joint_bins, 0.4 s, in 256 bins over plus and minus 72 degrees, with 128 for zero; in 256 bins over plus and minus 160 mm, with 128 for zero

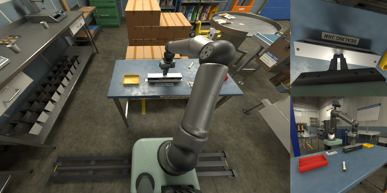R joints 25 42 34 84 -25 62 -2, 630 -35 78, 1 1 -100, -26 96 0, 9. Torso joints 490. Base. Camera 5 148 631, 58 -1 -81, -2 -100 0

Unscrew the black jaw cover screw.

139 135 147 128 112 133 49 0 129 128 128 128
